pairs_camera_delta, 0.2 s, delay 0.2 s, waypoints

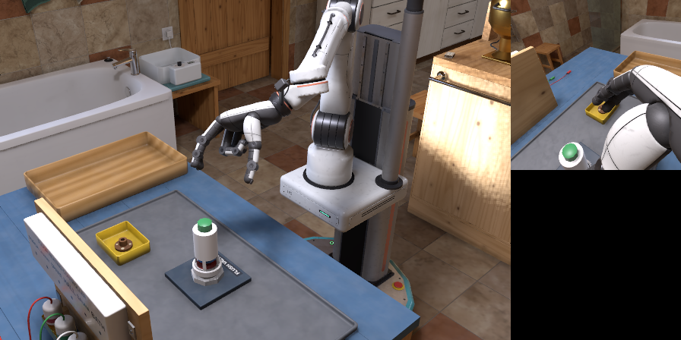R -76 -4 1318, -31 95 -10, -88 -24 41, 120, tips 21 -4 177, 34 137 178, 9 137 178, -14 57 93, -30 55 84. Base. Camera 972, 0 -86 -51

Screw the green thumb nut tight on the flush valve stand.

done
